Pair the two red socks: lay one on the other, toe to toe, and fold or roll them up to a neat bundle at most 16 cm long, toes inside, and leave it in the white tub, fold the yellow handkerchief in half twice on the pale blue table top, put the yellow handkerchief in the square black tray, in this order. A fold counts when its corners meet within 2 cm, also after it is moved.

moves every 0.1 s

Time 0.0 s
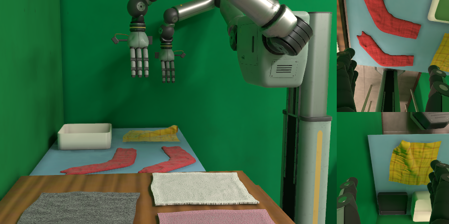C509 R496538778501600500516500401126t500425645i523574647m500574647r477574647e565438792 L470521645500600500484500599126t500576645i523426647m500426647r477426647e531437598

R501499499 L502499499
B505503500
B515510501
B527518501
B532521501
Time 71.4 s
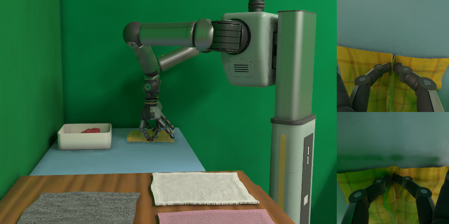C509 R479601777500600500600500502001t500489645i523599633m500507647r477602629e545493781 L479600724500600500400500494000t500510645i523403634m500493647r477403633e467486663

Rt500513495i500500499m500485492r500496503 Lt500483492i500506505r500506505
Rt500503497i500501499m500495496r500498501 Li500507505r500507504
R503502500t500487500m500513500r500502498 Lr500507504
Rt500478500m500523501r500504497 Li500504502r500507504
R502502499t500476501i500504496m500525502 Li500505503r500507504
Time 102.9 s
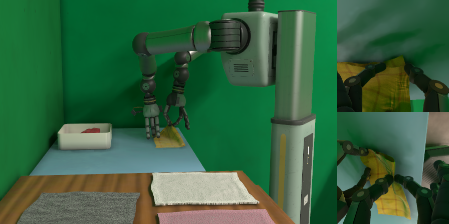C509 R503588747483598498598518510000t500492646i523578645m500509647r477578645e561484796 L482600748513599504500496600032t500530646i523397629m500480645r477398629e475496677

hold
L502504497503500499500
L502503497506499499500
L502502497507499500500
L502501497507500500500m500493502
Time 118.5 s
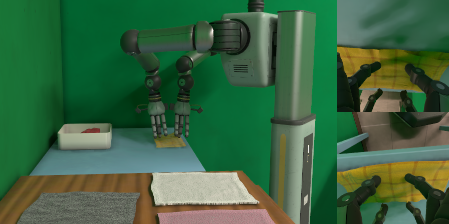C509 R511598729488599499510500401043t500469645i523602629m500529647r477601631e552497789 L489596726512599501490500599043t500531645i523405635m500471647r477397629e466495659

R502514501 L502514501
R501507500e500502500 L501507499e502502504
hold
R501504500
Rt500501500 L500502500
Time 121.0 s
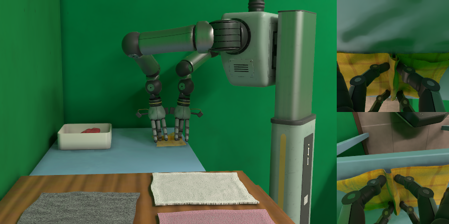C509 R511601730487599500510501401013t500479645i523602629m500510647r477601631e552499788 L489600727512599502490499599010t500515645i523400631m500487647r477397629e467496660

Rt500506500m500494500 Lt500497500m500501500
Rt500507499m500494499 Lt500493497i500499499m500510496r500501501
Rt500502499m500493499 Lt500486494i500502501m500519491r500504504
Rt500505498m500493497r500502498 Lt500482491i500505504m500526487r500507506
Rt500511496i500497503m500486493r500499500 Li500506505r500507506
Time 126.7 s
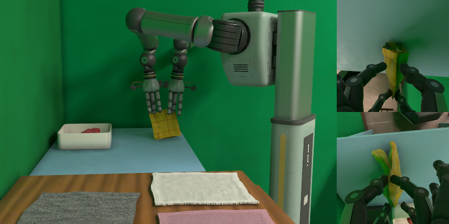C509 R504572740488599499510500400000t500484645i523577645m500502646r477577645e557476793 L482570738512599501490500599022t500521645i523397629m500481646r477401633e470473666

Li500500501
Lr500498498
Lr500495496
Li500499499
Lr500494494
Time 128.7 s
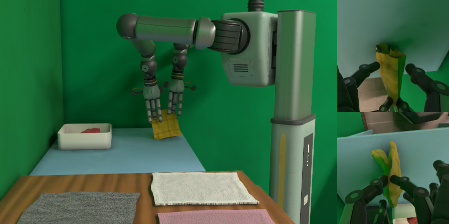C509 R504572740488599499510500400000t500484645i523577645m500502646r477577645e557476793 L482576738510596525489476596046t500532645i523399630m500469646r477399631e463479650

hold
Li500499499r500498498
L500498500497500500500t500496500m500503500
L500498500495500500500t500495500m500505500
L501498500496500500500t500495500
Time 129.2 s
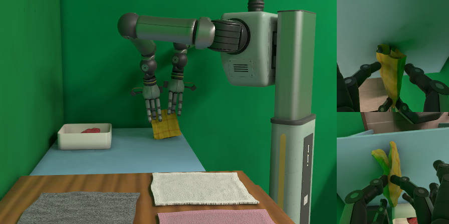C509 R504572740488599499510500400000t500484645i523577645m500502646r477577645e557476793 L482576738510597521489480597039t500529645i523399631m500472646r477400632e464479653

Lt500495500m500505500
Lt500495500m500504500
Lt500495500m500504500
Lt500495500m500504500
Lt500495500m500504500
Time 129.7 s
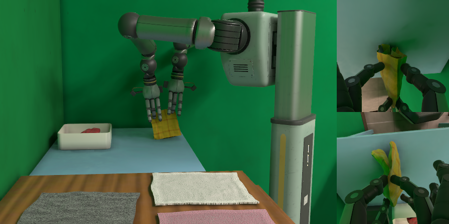C509 R504572740488599499510500400000t500484645i523577645m500502646r477577645e557476793 L482575737510597520489481598027t500523645i523399631m500478646r477400632e465478654

Lt500495500m500504500
Lt500495500m500504500
Lt500495500m500504500
Lt500495500m500504500
Lt500495500m500504500
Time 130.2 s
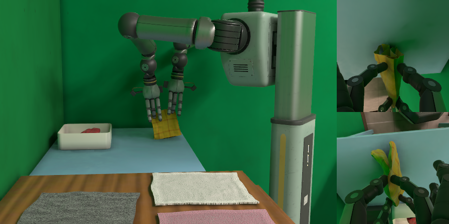C509 R504572740488599499510500400000t500484645i523577645m500502646r477577645e557476793 L482575738510597520489481598014t500516645i523399631m500484646r477400632e465478654

Lt500495500m500504500
Lt500495500m500504500
Lt500495500m500504500
Lt500495500m500504500
Lt500495500m500505500
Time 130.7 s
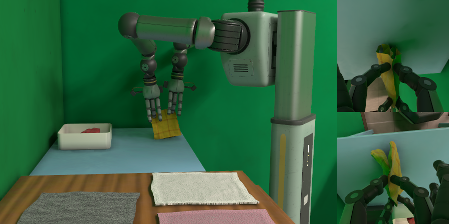C509 R504572740488599499510500400000t500484645i523577645m500502646r477577645e557476793 L482575738510597520489481598002t500509645i523399631m500489646r477400632e465478654

Lt500495500m500505500
Lt500495500m500505500
Lt500494500m500506500
Lm500507499
Lt500493497m500510496
Lt500486493i500501501m500520490r500501500
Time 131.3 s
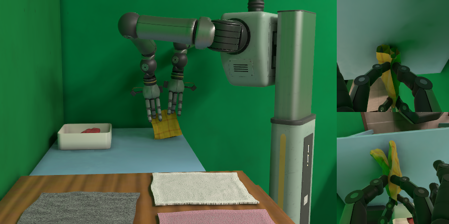C509 R504572740488599499510500400000t500484645i523577645m500502646r477577645e557476793 L482575738510597520489481598000t500507647i523399631m500490649r477400632e465478654

Lt500481490i500504504m500529485r500503503
R501498499 L501496500498501500500t500480489i500507506m500530483r500506504
R501497499 L501493500495501499500i500507506r500505504
R501496500 L501489500491500499500i500506505m500530484r500506504
R501495500 L501486501488500499500i500505504r500507504
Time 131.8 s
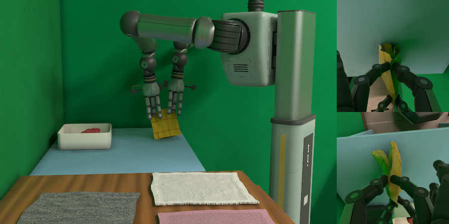C509 R504571740488599499510500400000t500484645i523577645m500502646r477577645e558476793 L482573737511599513489489599000t500507646i523407637m500490648r477408638e466476658

R501495500 L501487501490501500500r500505503
L501491500493501500500i500502502r500506503
Lr500506503
R501499499 L501498499499500500500r500506503
Li500502501r500506503
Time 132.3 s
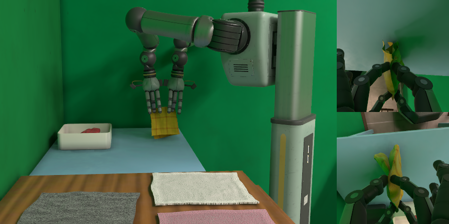C509 R504570740488599499510500400000t500484645i523577645m500502646r477577645e558475793 L482569738512599501490500600000t500507646i523411640m500490649r477418643e470472666

Li500503502r500505502
Li500503502
Li500503501
Li500501500
Li500501500
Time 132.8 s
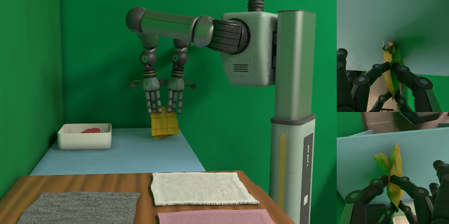C509 R504570740488599499510500400000t500484645i523577645m500502646r477577645e558475793 L482569738512599501490500600000t500507646i523415642m500490649r477423645e470472666

Li500504502
hold
Li500504502
Li500503501
L501501499t500485492i500500499m500525487r500497499
R501501499 L501503499501500499500t500504498i500490494m500505495r500489494
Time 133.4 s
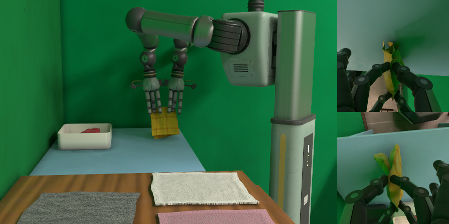C509 R504570740488599499510500400000t500484645i523577645m500502646r477577645e558475793 L482569738512599501490500600000t500507646i523421644m500490649r477422645e470473666

R501502499 L501505499502500499500t500525499i500483490m500481498r500482490
R500502499 L501505499503500500500t500528500i500484490m500472499r500484490
R500502499 L501505499503499500500t500530499i500488492m500471500r500487491
R501502499 L501506499503499499500t500518499i500491493m500484500r500490492
R501502500 L501505499502500499500t500509499m500494500
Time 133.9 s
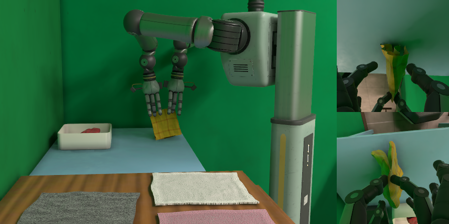C509 R504571740488599499510500400000t500484645i523577645m500502646r477577645e557476793 L482573738513599506489495599056t500537645i523400631m500463647r477401632e468475663

L501503499502500500500m500499500r500497497
L501502499503500500500
L502501498503500499500
L502501498502500499500
L501502498502500500500
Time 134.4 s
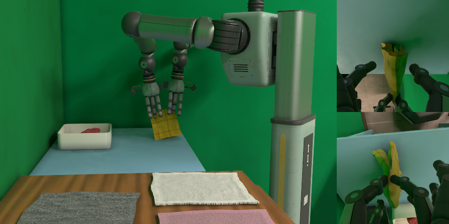C509 R504572740488599499510500400000t500484645i523577645m500502646r477577645e557476793 L482574737514598510489491599060t500540645i523399630m500462647r477398629e467477660

L501501499502500500500
L501500499
hold
R501499499
hold
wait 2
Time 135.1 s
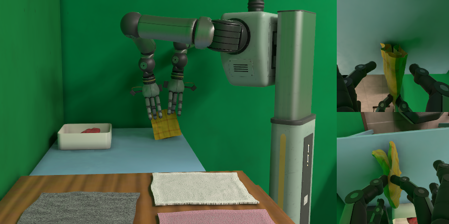C509 R504572740488599499510500400000t500484645i523577645m500502646r477577645e557476793 L482575737514598512489490599060t500540645i523399630m500462647r477398629e466478658

L501503499503500499500
L502506499506500499500
L502507498507499498500
L502507498507499498500
L503507498507500498500
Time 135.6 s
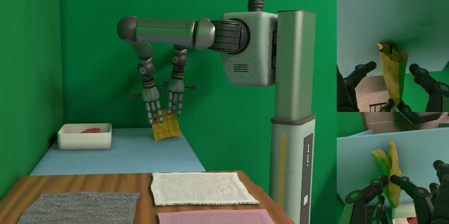C509 R504572740488599499510500400000t500484645i523577645m500502646r477577645e557476793 L483578737517596522488480597060t500540645i523399630m500462647r477398629e464482652

L503507499508500499500
L503507499508500499500
L502506499507500498500
L502504499
L501501499
